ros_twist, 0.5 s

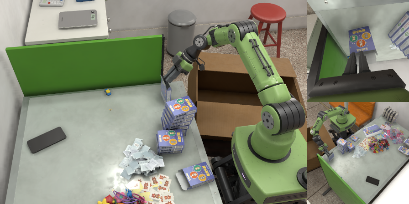R 297 -452 868, 63 7 -77, -11 99 0, 12. Camera 545 588 1836, -12 -68 -73, -99 16 1

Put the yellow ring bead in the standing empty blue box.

twist: {linear: {x: -0.005, y: 0.003, z: 0.038}, angular: {x: -0.05, y: -0.01, z: 0.05}}
gripper: {position: 0.012}
